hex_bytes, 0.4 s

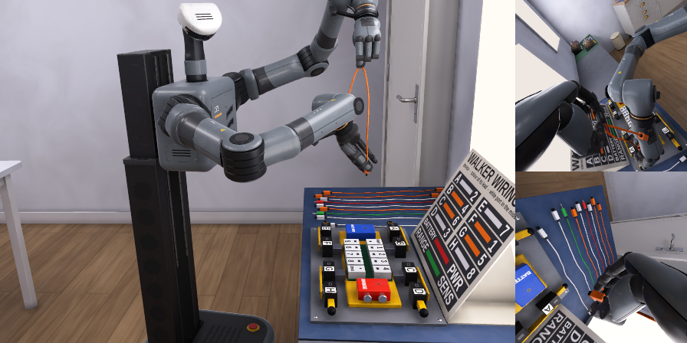R 289 411 1307, 60 75 -26, 9 26 96, 18, tips 17 29 123, 25 63 125, 6 63 125, -14 64 121. L 274 137 1323, 0 100 -1, 8 1 100, 0, tips 16 -40 108, 24 -50 109, 6 -45 64, -14 -42 56. Base. Camera 623, -1 30 95, 100 5 0

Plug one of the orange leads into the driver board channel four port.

800800800800800800FFF80183C8007F77A08038007A480580E7A4801800800800800800800FFF800800800800800800800800800800800800800800800
